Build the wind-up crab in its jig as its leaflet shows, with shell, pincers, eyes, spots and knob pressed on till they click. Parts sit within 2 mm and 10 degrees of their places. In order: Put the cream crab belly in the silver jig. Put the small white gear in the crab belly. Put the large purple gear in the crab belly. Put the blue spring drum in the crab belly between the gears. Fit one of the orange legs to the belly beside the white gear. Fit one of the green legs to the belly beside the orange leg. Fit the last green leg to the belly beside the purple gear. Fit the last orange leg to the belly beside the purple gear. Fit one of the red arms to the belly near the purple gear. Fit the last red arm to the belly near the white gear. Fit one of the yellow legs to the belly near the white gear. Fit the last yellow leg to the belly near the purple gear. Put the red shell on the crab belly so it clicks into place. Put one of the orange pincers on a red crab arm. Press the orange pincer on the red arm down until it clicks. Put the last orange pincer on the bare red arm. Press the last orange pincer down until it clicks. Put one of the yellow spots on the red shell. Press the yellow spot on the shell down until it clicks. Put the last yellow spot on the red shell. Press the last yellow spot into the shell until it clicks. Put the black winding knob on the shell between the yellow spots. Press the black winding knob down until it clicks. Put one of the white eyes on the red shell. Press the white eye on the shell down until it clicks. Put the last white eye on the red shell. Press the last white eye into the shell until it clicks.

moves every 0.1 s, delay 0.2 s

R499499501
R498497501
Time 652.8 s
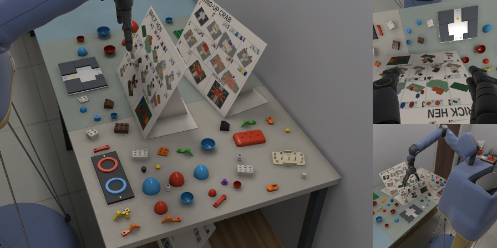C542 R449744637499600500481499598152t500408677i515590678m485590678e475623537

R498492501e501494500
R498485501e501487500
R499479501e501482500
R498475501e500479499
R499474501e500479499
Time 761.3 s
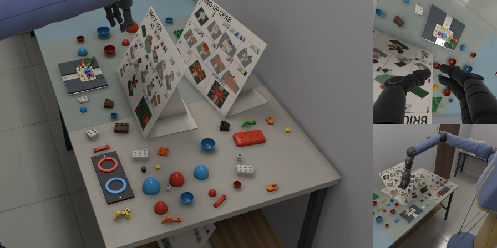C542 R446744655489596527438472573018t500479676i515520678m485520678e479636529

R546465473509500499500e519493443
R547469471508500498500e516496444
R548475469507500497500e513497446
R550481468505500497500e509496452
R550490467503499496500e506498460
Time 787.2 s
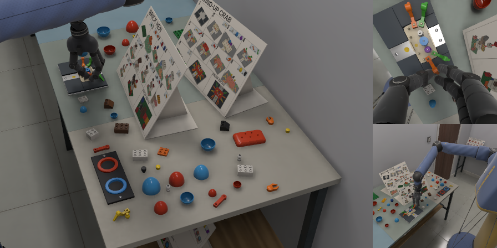C542 R411792639506600504599494491003t500487676i515515678m485510677e462658556

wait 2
R499501500500500499500
R499503500501500498500
R498504500501500497500
R498505499501500497500
R499506499501500498500
R499505500501500498500
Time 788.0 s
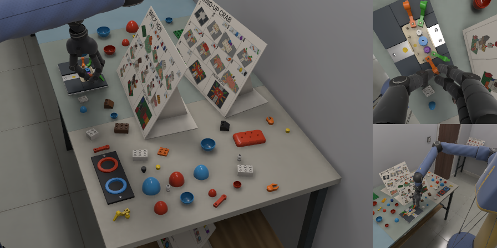C542 R411794639509599505599492491003t500487676i515515678m485510677e461659557

R498503501
R498501500
hold
R499499500
hold
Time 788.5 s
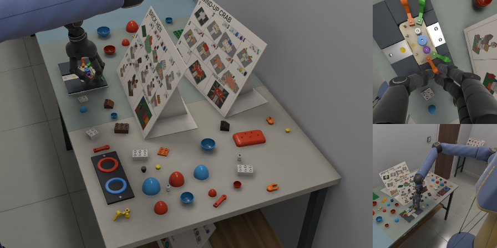C542 R412796639511599506599490491003t500487676i515515678m485510677e460660558

hold
Rt500502500i500496499
Rt500501500i500499500
Rt500499500i500501500m500501500
Rt500498500i500502500m500503500
Rt500497500i500503500m500504500
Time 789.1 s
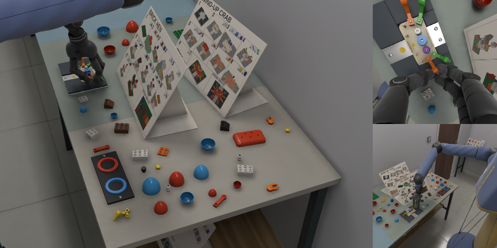C542 R412796639511599506599490491003t500487676i515515678m485510677e460660558

hold
Rt500498500i500501500m500503501
Rt500498500m500503501
Rt500498500m500503501
R498496500t500498500
R498493500m500502500
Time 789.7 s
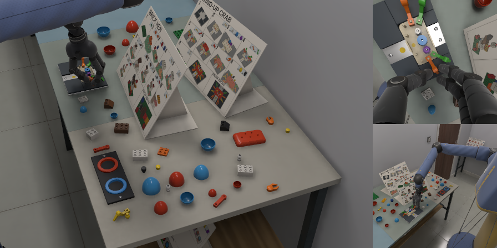C542 R412796639511599506599490491011t500483676i515518678m485515678e460660558

R499487500
R499482500
R499480499
R499482499
R499487500
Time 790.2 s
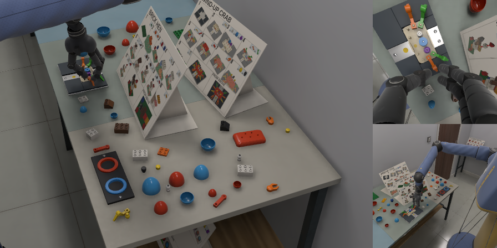C542 R411790639511599506599490491014t500481676i515518678m485517678e461657558

R499493500
hold
R499498500
hold
hold
hold
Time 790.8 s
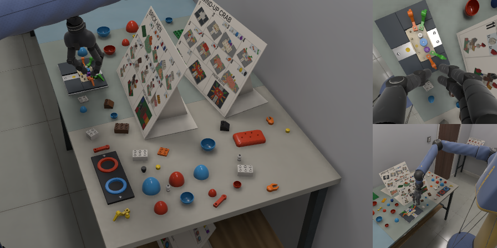C542 R412786639511599506599490491014t500481676i515518678m485518678e461654557

R499497500t500498500i500502500m500502500
R499496500
R499493498
R499490495500501500500
R501488489500502500500
R503487482499504500500e510491488
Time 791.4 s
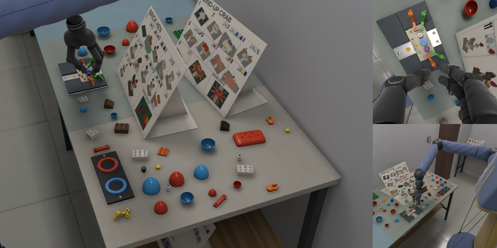C542 R412784638511599506599490491018t500479676i515520678m485519678e462653557

R506485471499509501500
R508486461500514502500
R510490452500519502500
R512492447499523503500
R513496443499526503500
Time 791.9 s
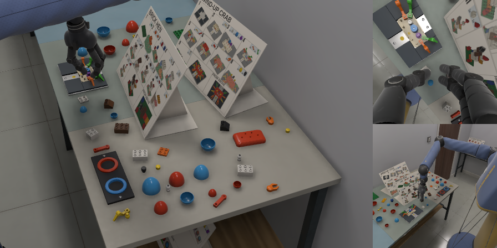C542 R415777623510599504596492473018t500479676i515520678m485519678e469648546

R514501440499528503500
R514506440499529503500
R514510441499529503500
R513514443500528503500e516491451
R512518445500526503500e515491450
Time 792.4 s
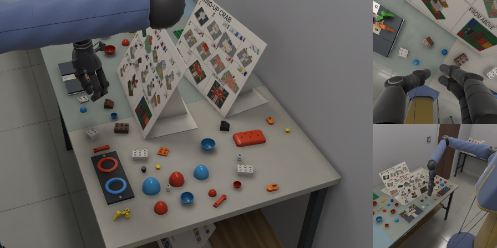C542 R423777590505600500570497429018t500479676i515520678m485519678e484652518

R510518452500521502500e513510448
R508520457500517502500e509516452
R507519467500511501500e505520461
R505518476500506500500e504522467
R502514485500503500500
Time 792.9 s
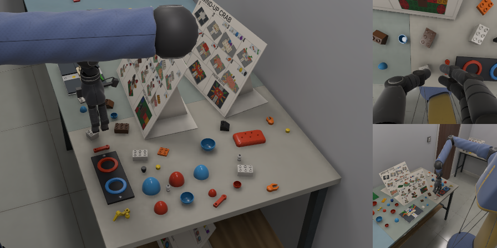C542 R430788563500600500535500406018t500479676i515520678m485519678e491654491

R501508492
R499505496
R498502499
R499500500
hold
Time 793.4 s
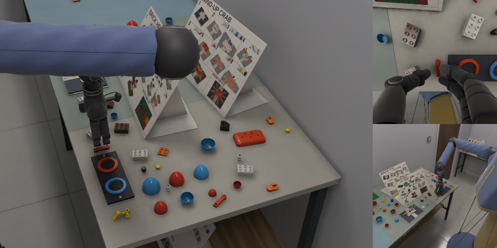C542 R431794556500600500532500405018t500479676i515520678m485519678e492661482

hold
R498499500
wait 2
R499497500t500496500i500504500m500504500
R499495500
R498492500500503500500
R498488501500506500500t500498500
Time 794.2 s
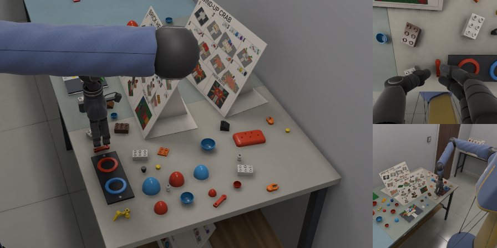C542 R431794556500600500532500405020t500478676i515521678m485520678e492661481

R497486502500512500500
R497485503500519500500
R497485503500526500500
R498487503500530500500e500494499
R498489502500533500500
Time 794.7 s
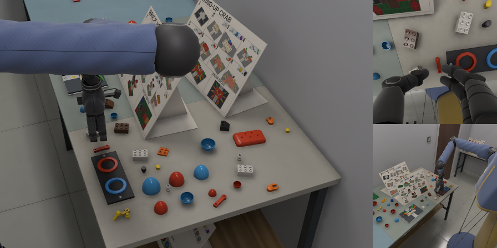C542 R430788557500600500508500400026t500475676i515524678m485523678e492659481

R498490501500534500500
R498490500500535500500
R499490500500535499500
R500491499500535499500e500497497
R501492499500534500500e501487497
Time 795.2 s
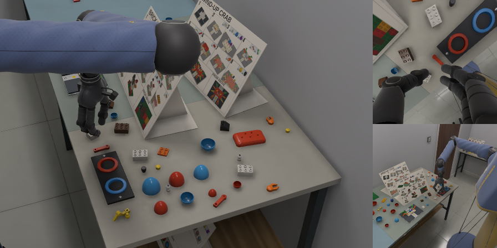C542 R430782558500600501445500416027t500475676i515524678m485523678e492658480

R502492498500534500500e501481498
R503491497500535500500e500489494
R503494495500535500500e501499488
R503496493500535500500e501503486
R503497493500535500500e501501487
